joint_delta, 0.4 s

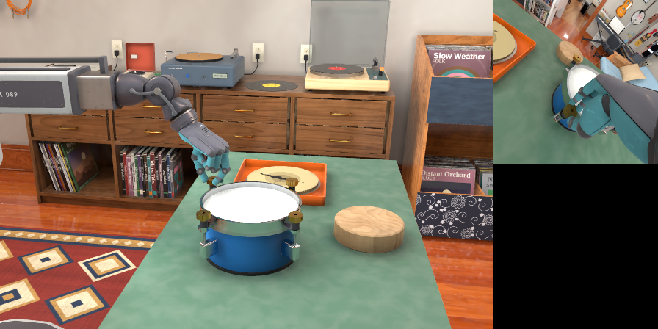R joints 20 91 60 -10 -56 16, 656 -233 140, -1 1 -100, 83 -55 -1, 16, tips 11 30 121, 24 63 123, 5 58 122, -8 28 65, -17 31 57. Torso joints 609. Base. Camera 449 -1343 592, 24 91 -35, 97 -25 0

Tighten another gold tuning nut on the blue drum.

R453500515326407828485t509531486i497480493m501486493r500501497l501500500 B500500500
